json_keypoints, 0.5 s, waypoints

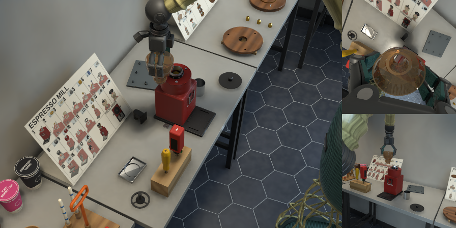R 787 -196 344, 1 -1 -100, 1 -100 1, 98. Base. Camera 485 972 1452, 14 -64 -75, -98 -21 0
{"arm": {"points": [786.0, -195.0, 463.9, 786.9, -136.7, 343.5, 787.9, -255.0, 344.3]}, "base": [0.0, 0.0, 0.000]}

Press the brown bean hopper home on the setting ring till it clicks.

{"arm": {"points": [745.8, -267.0, 471.2, 746.1, -213.6, 350.7, 746.8, -322.5, 351.6]}, "base": [-0.1, 0.0, 0.000]}
